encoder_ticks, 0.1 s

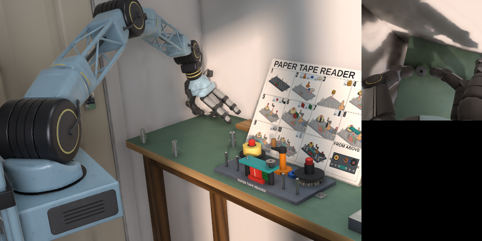R joints -46 67 -11 53 2 46 111, 816 607 6, 28 5 -96, 34 -94 5, 36, tips 0 -31 158, 30 125 157, 0 28 160, -30 124 157. Torso joints 460. Base. Camera -125 -1006 621, 43 85 -32, 87 -48 -9
1525,2811,1919,2645,2074,2576,3312,36,0,-31,158,30,125,157,0,28,160,-30,124,157,460,0,0,2048

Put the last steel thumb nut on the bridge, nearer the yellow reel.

1525,2812,1919,2645,2073,2576,3312,29,0,-26,158,30,126,157,0,23,160,-30,124,157,460,0,0,2048
